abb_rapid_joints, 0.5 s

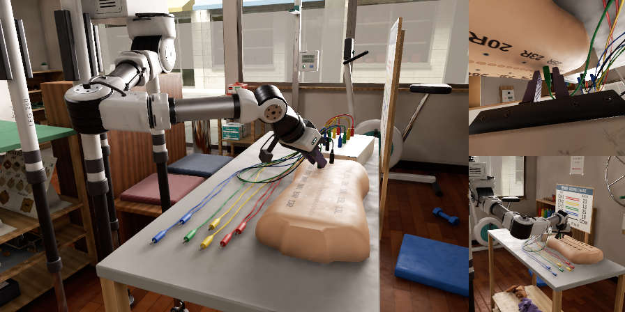R joints 83 74 -96 115 -85 50 150, 727 -39 864, 39 59 -71, -83 56 1, 22. Torso joints 647. Base. Camera 847 -860 1130, -37 88 -30, 92 38 -3
MoveAbsJ [82.5,74.4,-96.5,114.8,-85.2,50.4,149.6], vmax, fine, tool0;
g_MoveTo 21.7;
Set_torso [647.1];
Set_base [0.0,0.0,0.0];

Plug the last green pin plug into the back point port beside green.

MoveAbsJ [85.7,84.9,-93.0,118.7,-82.1,59.7,148.7], vmax, fine, tool0;
Set_base [-0.2,-0.1,0.0];
